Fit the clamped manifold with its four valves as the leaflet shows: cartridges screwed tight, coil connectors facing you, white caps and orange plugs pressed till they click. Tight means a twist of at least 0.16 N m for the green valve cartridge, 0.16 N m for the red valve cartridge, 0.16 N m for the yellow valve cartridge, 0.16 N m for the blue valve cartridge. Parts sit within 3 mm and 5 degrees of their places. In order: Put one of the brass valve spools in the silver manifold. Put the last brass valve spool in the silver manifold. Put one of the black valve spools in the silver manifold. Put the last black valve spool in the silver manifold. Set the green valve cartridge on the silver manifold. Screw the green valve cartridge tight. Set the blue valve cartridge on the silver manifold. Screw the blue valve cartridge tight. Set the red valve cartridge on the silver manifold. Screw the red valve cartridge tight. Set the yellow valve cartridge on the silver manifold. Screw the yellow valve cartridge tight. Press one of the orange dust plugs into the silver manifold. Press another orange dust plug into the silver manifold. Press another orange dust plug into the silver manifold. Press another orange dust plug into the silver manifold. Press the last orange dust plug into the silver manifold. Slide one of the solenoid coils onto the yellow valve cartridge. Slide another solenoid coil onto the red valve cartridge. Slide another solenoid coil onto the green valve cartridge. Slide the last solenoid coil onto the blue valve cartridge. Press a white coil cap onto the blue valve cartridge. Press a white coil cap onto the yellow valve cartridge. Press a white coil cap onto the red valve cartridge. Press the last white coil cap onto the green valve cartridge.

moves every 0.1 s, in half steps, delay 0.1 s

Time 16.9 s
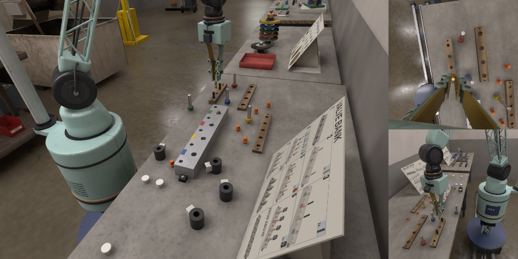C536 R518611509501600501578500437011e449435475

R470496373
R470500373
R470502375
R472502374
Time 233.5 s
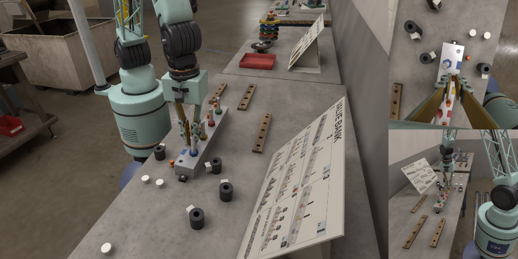C536 R488625411500600500406500535013e459438463

R500500500
hold
hold
hold
R500500500500500500521
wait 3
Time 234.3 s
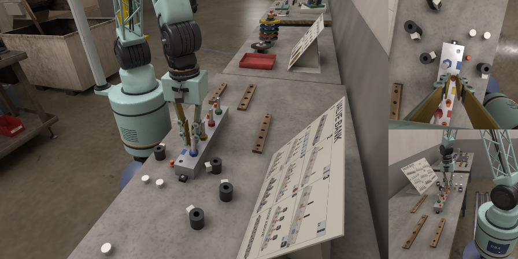C536 R488625411500600500406500535024e459438463

hold
hold
R500490500
R500464500
R500432500500504500500
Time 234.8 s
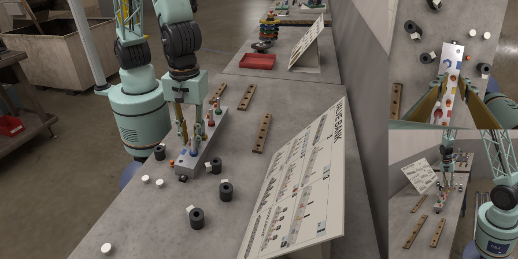C536 R488623411500600500406500535034e457437466

R499406497500512500500
R490404493500528500500
R471424478502554501500
R455460463502574501500
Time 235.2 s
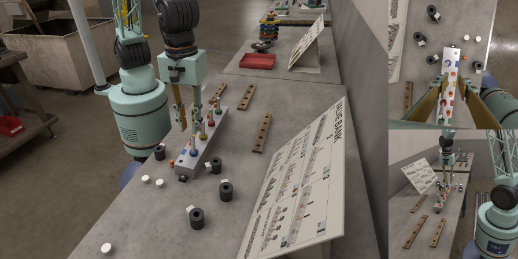C536 R487607410500600499410501544034e451431477

R445498454502580501500
R446522458502582501500
R452544464501582503500
R465558472499582502500
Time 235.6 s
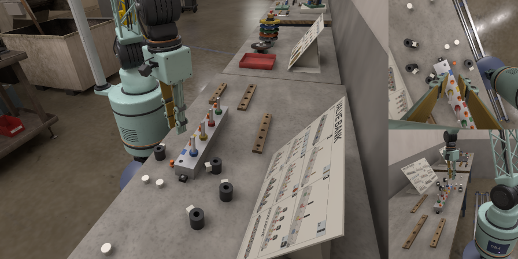C536 R476604401501600501454500589034e445432471

R475568480499582504500
R481572486497578503500
R490572493497570503500
R494562498497556501500
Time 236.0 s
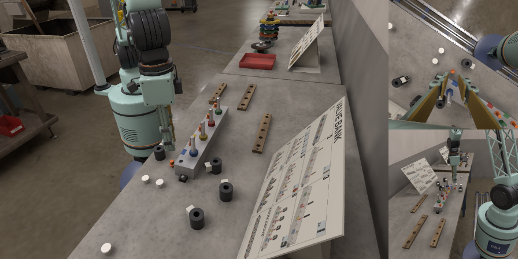C536 R471618397500600501510499600034e448438459

R499548497497540501500
R498532499498524499500
R499516502498510499500
hold
